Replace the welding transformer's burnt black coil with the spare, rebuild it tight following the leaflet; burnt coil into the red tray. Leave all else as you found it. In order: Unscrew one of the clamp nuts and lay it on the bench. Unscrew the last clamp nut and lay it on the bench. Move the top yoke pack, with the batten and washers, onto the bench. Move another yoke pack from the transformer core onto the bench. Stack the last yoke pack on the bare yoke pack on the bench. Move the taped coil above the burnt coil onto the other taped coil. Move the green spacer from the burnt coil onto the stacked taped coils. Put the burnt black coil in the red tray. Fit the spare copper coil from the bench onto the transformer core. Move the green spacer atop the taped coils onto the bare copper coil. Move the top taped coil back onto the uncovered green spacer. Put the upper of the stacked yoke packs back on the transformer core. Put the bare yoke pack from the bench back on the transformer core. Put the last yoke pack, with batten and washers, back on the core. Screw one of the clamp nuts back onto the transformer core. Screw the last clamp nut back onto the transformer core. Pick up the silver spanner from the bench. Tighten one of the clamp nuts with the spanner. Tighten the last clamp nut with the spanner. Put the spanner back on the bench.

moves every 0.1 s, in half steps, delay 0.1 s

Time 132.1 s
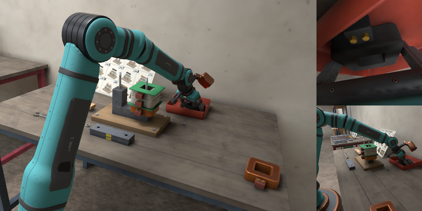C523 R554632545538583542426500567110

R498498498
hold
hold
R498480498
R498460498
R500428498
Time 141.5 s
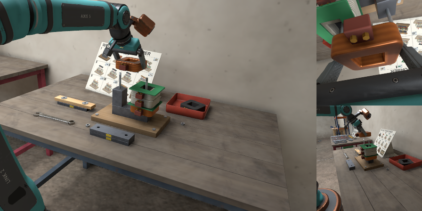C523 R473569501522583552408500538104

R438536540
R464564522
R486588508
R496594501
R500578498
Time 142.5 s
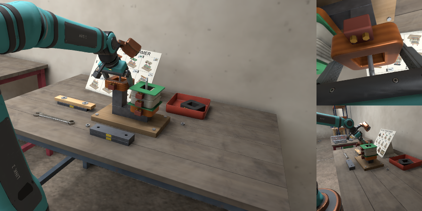C523 R462594509521583552407500537104

hold
R499492496
R499498496502500498500
R499506496505498497500
R499514496
R499518496
R499528496
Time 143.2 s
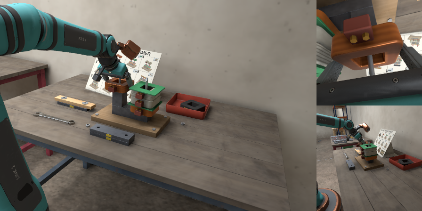C523 R462597509521582554407500536104

R498540498
R499550496
R499556496
R499552496500500498500
R499544496499500496500
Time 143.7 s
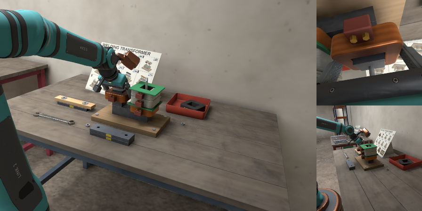C523 R462608509521581554407500536104

R499530496499500494500
R499518496499500494500
R499504496
hold
hold
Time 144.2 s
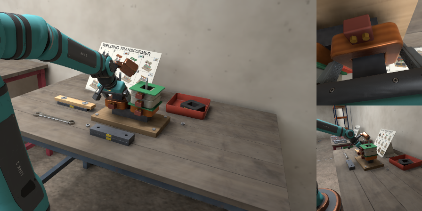C523 R462615509524581553407504536104

R498494498
hold
R498500498500500500510
R500500498500500500505
hold
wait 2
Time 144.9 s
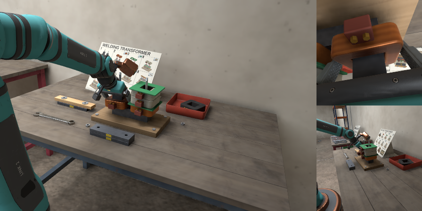C523 R462615509525581553407505536109

hold
R498482498
R498462498
R496438497500502502500
R495428493
R487432471
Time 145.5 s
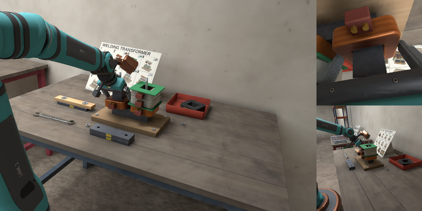C523 R462610508525581553407504536109

R481438448499498496500
R478434431502494480500
R483424436501490462500
R494420454499488439500
R507424473495486424500
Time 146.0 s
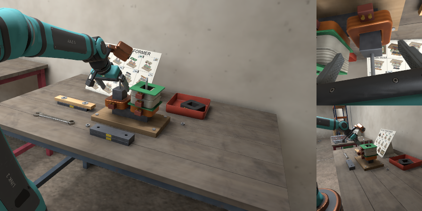C523 R458593497534577554407517533109

R515440482489486415500
R518456479485488410500
R521478471480494409500
R521496463478498409460
R522514455473504410460
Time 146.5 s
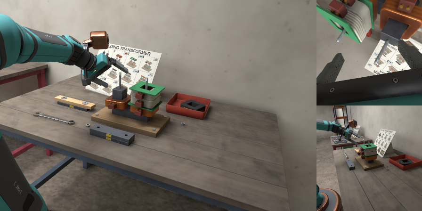C523 R461583492568551553431569522109

R523528451471508412460
R530534457473510424460
R538534470476512439460
R545524488484510463478
R548514504491508480500
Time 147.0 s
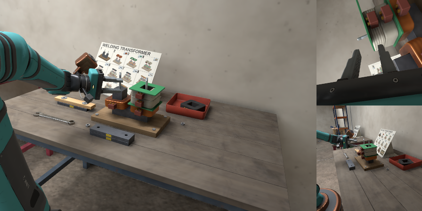C523 R468588483590510543486599506026

R545504512
R536502513
R521498508
R508498501500500500476
R500498498
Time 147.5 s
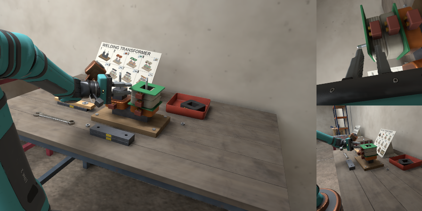C523 R477590485592504540495600502014

hold
hold
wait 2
R498482498499500496500
R498464500496500489500
R498434500
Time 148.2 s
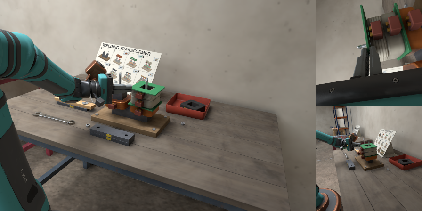C523 R477589485592503540496600501005

R496416499499500494500
R485414503
R467430512
R440460532
R413480544
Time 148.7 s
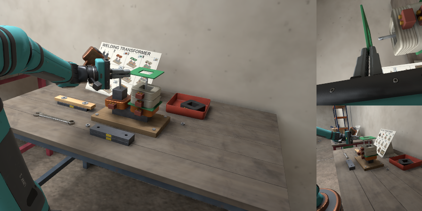C523 R473573487592500540499600500005

R393494554
R389500555
R398508551
R415522542
R444548527
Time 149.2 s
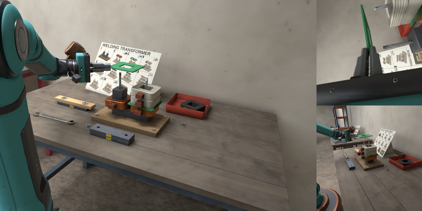C523 R449574499592500540500600500005

R471574513
R489594502
R498594498
R500580498
R500556498
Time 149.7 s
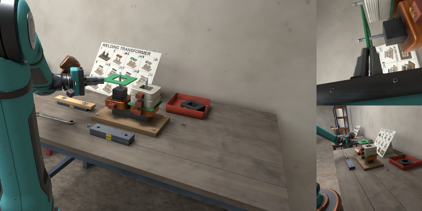C523 R446592501592500540500600500005

R500530498
hold
hold
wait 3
R502504498
R504512501500502498500
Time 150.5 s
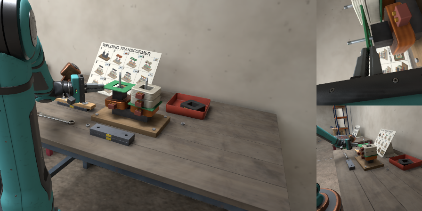C523 R446596501592500540500600500005

R504518501
R502522500
R500528498
R500540498
R500542498500500500500
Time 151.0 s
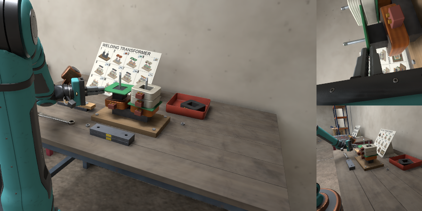C523 R446602502592499539501600500005

R500538498499500496500
R500530498497500493500
R502520498497500493500
R502512498
hold
